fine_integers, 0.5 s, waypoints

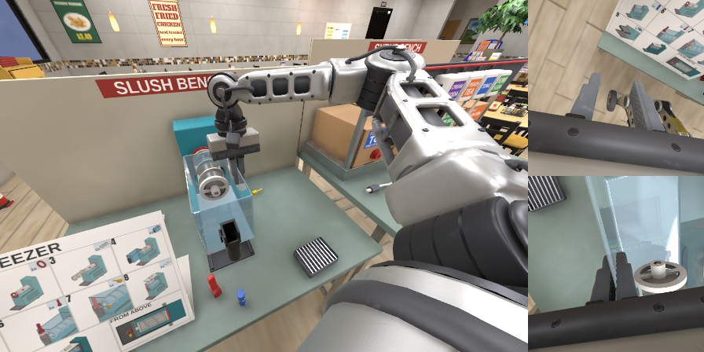R 431 -232 294, -9 2 -100, 26 96 0, 4. L 304 394 366, 33 -10 -94, 0 -99 10, 38. Base. Head -39 37. Camera 108 -55 574, 62 -50 -60, -63 -78 0
43051,-23213,29372,-4061,-30195,-167,384,30390,39357,36628,29986,249,5107,3812,0,0,0,-6820,6446

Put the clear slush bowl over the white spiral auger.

51069,-25331,29448,-4072,-30246,-324,0,30375,39377,36632,29980,244,5111,3812,2,4,1,-6816,6446
